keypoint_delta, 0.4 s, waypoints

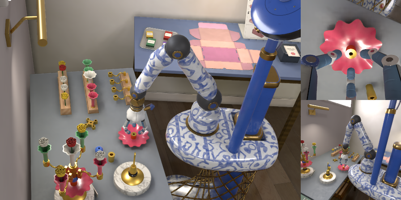R 59 1427 1330, 0 100 0, 4 0 -100, 43, tips 0 -29 147, 26 15 146, -25 15 147. Base. Camera 1489, 7 68 73, 100 -10 0

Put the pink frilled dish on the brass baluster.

R501536499498501501498501501t500500500i500500500m499499500 B500500500
